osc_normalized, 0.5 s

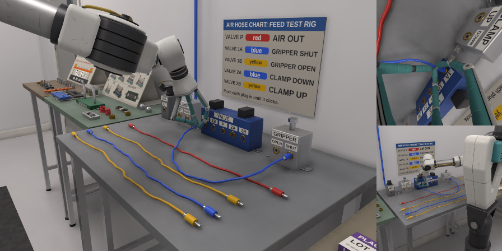R 734 -334 894, 42 -10 -90, 88 -22 43, 22, tips 0 -27 168, 9 -8 194, -7 -10 192. Base. Camera -113 -937 1227, 75 58 -31, 61 -79 -1

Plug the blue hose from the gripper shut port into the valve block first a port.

[-0.011, 0.002, 0.000, 0.000, 0.000, 0.000, 0.67, 0.000, 0.000, 0.000, 0.194, 0.017, 0.031, -0.223, 0.032, 0.059, 0.000, 0.000, 0.000]
